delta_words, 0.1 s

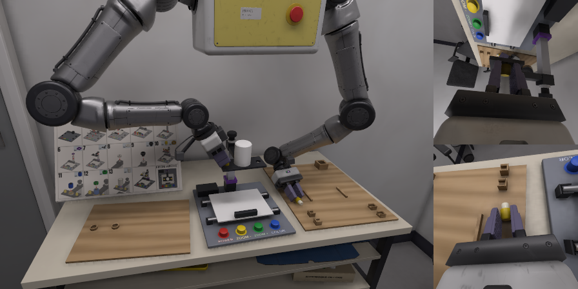R 291 554 795, 31 49 -82, -94 1 -35, 20. L 20 368 721, 48 87 13, -23 -2 97, 20. Base. Camera 584, 0 41 91, 100 -1 0

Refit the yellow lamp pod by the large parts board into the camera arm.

R up 4 close 4 L right 0 close 4 B500500500
